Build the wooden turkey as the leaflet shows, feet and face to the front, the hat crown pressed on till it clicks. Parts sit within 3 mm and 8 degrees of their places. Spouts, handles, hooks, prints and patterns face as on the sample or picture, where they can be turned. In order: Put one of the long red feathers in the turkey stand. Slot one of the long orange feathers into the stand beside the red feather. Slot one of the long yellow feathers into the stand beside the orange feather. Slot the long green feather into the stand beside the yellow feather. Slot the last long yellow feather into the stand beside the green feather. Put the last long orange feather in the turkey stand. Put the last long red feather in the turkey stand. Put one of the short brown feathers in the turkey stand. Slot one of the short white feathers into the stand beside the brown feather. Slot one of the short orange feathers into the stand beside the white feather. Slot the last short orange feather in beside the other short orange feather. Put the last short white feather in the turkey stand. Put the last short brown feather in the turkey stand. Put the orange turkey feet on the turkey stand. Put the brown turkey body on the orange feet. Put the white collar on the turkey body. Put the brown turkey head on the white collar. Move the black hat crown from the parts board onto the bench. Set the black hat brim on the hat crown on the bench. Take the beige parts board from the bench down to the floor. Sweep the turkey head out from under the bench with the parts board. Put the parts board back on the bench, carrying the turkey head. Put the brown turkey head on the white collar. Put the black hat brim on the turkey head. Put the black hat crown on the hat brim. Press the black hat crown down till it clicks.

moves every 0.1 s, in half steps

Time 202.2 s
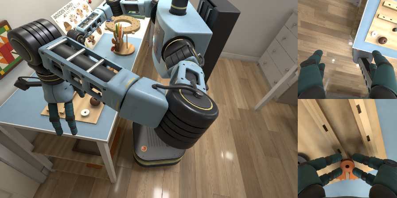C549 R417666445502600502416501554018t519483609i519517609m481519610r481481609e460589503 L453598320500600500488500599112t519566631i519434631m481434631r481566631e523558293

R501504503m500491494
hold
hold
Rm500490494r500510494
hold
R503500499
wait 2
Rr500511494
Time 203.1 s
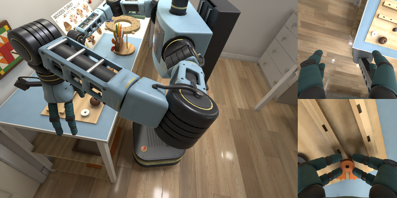C549 R417666445502600502416500554018t519483609i519517609m481518609r481481609e460589503 L453598320500600500488500599112t519566631i519434631m481434631r481566631e523558293

Rt500493500i500507500m500497495r500503495
Rm500498495r500502495
Rm500499495r500501495
Rm500500497r500501497
Rm500501499r500500499
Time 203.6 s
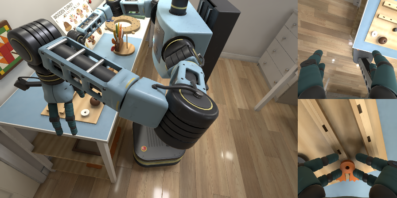C549 R417666445502600502416500554032t519476609i519524609m481519605r481481606e460589502 L453598320500600500488500599112t519566631i519434631m481434631r481566631e523558293

Rm500501500r500499500
R502490501m500502501r500497501
R502474501m500504503r500495503
R502460501m500504503
R501452503m500503503r500497503
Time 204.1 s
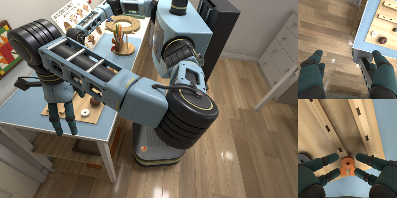C549 R417662445502600502416500554032t519476609i519524609m481523608r481477608e460588503 L453598320500600500488500599112t519566631i519434631m481434631r481566631e523558293

R501460503
R501474503r500499501
hold
hold
R502498501
hold
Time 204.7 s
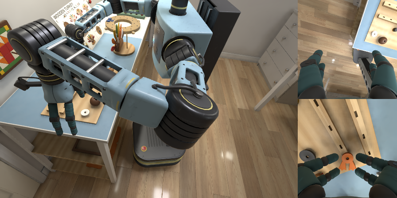C549 R417658445502600502416500554032t519476609i519524609m481524609r481476609e460586504 L453598320500600500488500599112t519566631i519434631m481434631r481566631e523558293

hold
Rt500498503i500502503m500502503r500498503
Rt500490512i500511512m500511512r500489512
Rt500476520i500526520m500526520r500474520
Rt500465517i500533518m500533518r500467518
Rt500471509i500530510m500530510r500470510
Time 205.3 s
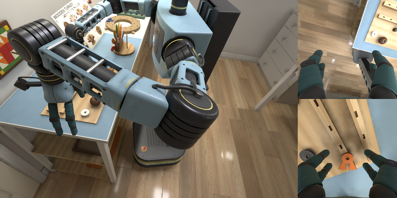C549 R417658445502600502416500554091t519445631i519552630m481552630r481448630e460586504 L453598320500600500488500599112t519566631i519434631m481434631r481566631e523558293

Ri500517503m500517503r500483503
Rt500494500i500510500m500509500r500491500
Rm500504500r500496500
hold
R493494501497498503500t500512500i500487500m500488500r500512500
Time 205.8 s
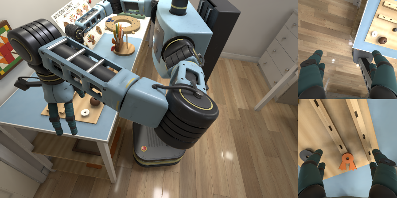C549 R417658445502600502416500554112t519434631i519566631m481566631r481434631e460586504 L453598320500600500488500599112t519566631i519434631m481434631r481566631e523558293

R479484504488494508500m500488500
R458478506479490515500t500511500i500488500m500489500r500511500
R441478510468488519500t500511500i500489500m500490500r500511500
R430480512462486523500t500512500i500488500m500489500r500511500
R425482514458484523500t500511500i500488500m500489500r500511500
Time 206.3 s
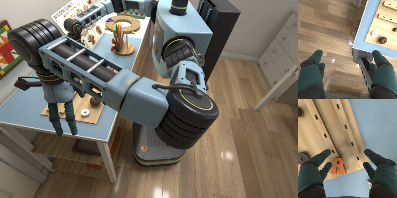C549 R408655445494599488413501549077t519454631i519547631m481549632r481452632e462586508 L453598320500600500488500599112t519566631i519434631m481434631r481566631e523558293

R421484512455482524500t500511500i500488500m500490500r500511500
R422488510456482523500t500512500i500488500m500489500r500511500
R422488510456484523500t500510500i500489500m500489500r500511500
R422488510454484522500t500505500i500495500m500490500r500505500
R425488512455486520500t500503500i500496500m500495500r500505500
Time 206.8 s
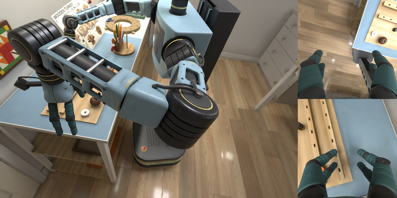C549 R393652446484589458407501538046t519469631i519532631m481533632r481466632e465590511 L453598320500600500488500599112t519566631i519434631m481434631r481566631e523558293

R433490511457486519500t500503499i500496499m500497499r500504499
R449492509468490515500t500509498i500487497m500489497r500513497
R467496506478494510500t500501500i500499500m500498500r500502500
Rt500498501
Rt500496501
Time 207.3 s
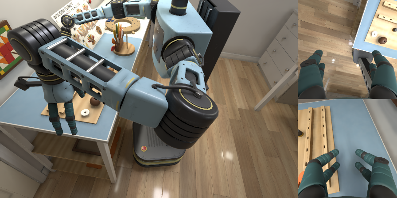C549 R383651447480577439405500531038t519473631i519527631m481527631r481472631e464595508 L452598320500600500488500599112t519566631i519434631m481434631r481566631e523558293

Rm500502500
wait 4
R503496499
hold
hold
hold
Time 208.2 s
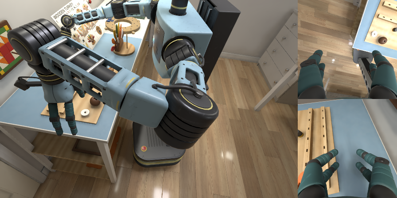C549 R382651447480577439405500531042t519471631i519529631m481529631r481471631e464596508 L453598320500600500488500599112t519566631i519434631m481434631r481566631e523558293

hold
B496507494
B490519483
B484533471
B479543462
